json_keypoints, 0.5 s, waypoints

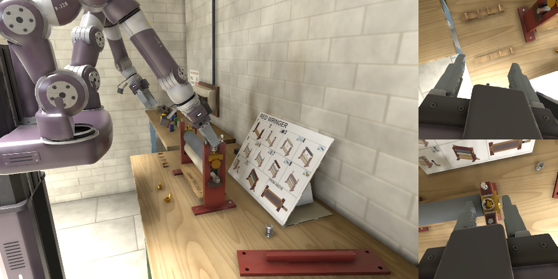R 445 -157 249, 52 1 -86, 1 -100 0, 44. L 329 399 275, 49 -23 -84, -43 -90 0, 72. Base. Camera 184 -898 499, 31 90 -30, 95 -32 -1
{"right": {"points": [383.2, -157.9, 351.3, 444.9, -125.3, 248.6, 445.3, -189.3, 248.5]}, "left": {"points": [270.5, 427.0, 376.3, 309.7, 357.7, 275.5, 348.7, 440.6, 275.3]}, "base": [0.0, 0.0, 0.000]}

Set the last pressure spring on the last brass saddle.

{"right": {"points": [383.1, -222.1, 381.6, 444.2, -188.5, 278.8, 444.9, -252.5, 278.3]}, "left": {"points": [270.0, 426.7, 376.9, 309.2, 357.5, 276.0, 348.2, 440.4, 275.9]}, "base": [0.1, -0.1, 0.001]}
